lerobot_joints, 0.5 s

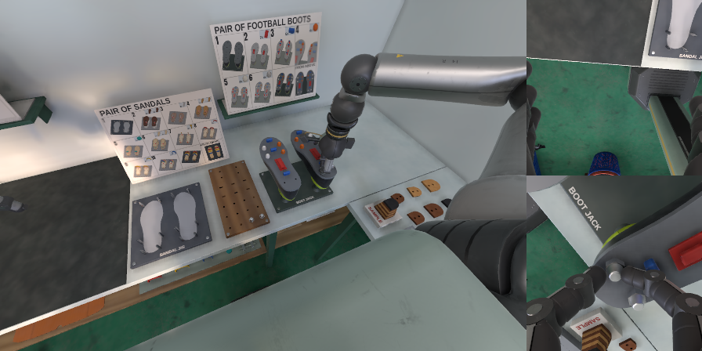R joints 114 67 -119 118 -80 5 167, 441 -366 151, 1 0 -100, 88 -47 0, 12, tips 0 -16 146, 23 103 128, 0 13 144, -23 104 128. L joints -15 133 16 109 -71 37 -142, 453 424 333, 0 0 -100, 0 -100 0, 126, tips 0 76 145, 23 -74 147, 0 -74 147, -23 -74 147. Torso joints 760. Base. Head -21 53. Camera 124 -27 660, 56 -22 -80, -36 -93 0
{"right_j1.pos": 114.3, "right_j2.pos": 67.4, "right_j3.pos": -119.1, "right_j4.pos": 118.0, "right_j5.pos": -79.6, "right_j6.pos": 4.7, "right_j7.pos": 166.8, "right_grip.pos": 9, "right_thumb_x.pos": 0.0, "right_thumb_y.pos": -16.1, "right_thumb_z.pos": 145.6, "right_index_x.pos": 23.0, "right_index_y.pos": 103.1, "right_index_z.pos": 128.4, "right_middle_x.pos": 0.0, "right_middle_y.pos": 13.2, "right_middle_z.pos": 144.5, "right_ring_x.pos": -23.0, "right_ring_y.pos": 103.6, "right_ring_z.pos": 128.0, "left_j1.pos": -14.9, "left_j2.pos": 132.9, "left_j3.pos": 16.1, "left_j4.pos": 109.1, "left_j5.pos": -70.5, "left_j6.pos": 37.2, "left_j7.pos": -142.3, "left_grip.pos": 100, "left_thumb_x.pos": 0.0, "left_thumb_y.pos": 75.7, "left_thumb_z.pos": 144.9, "left_index_x.pos": 23.0, "left_index_y.pos": -74.1, "left_index_z.pos": 146.5, "left_middle_x.pos": 0.0, "left_middle_y.pos": -74.1, "left_middle_z.pos": 146.5, "left_ring_x.pos": -23.0, "left_ring_y.pos": -74.1, "left_ring_z.pos": 146.5, "t1.pos": 760.2, "forward.pos": 0.0, "left.pos": 0.0, "turn_left.pos": 0.0, "pan.pos": -21.0, "tilt.pos": 53.0}

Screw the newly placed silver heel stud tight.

{"right_j1.pos": 117.0, "right_j2.pos": 67.2, "right_j3.pos": -122.2, "right_j4.pos": 118.2, "right_j5.pos": -78.3, "right_j6.pos": 5.3, "right_j7.pos": 113.3, "right_grip.pos": 20, "right_thumb_x.pos": 0.0, "right_thumb_y.pos": -22.8, "right_thumb_z.pos": 144.6, "right_index_x.pos": 23.0, "right_index_y.pos": 103.4, "right_index_z.pos": 128.6, "right_middle_x.pos": 0.0, "right_middle_y.pos": 21.2, "right_middle_z.pos": 145.4, "right_ring_x.pos": -23.0, "right_ring_y.pos": 102.6, "right_ring_z.pos": 129.0, "left_j1.pos": -14.9, "left_j2.pos": 132.9, "left_j3.pos": 16.1, "left_j4.pos": 109.1, "left_j5.pos": -70.5, "left_j6.pos": 37.2, "left_j7.pos": -142.3, "left_grip.pos": 100, "left_thumb_x.pos": 0.0, "left_thumb_y.pos": 75.7, "left_thumb_z.pos": 144.9, "left_index_x.pos": 23.0, "left_index_y.pos": -74.1, "left_index_z.pos": 146.5, "left_middle_x.pos": 0.0, "left_middle_y.pos": -74.1, "left_middle_z.pos": 146.5, "left_ring_x.pos": -23.0, "left_ring_y.pos": -74.1, "left_ring_z.pos": 146.5, "t1.pos": 760.3, "forward.pos": 0.0, "left.pos": 0.0, "turn_left.pos": 0.0, "pan.pos": -21.0, "tilt.pos": 53.0}
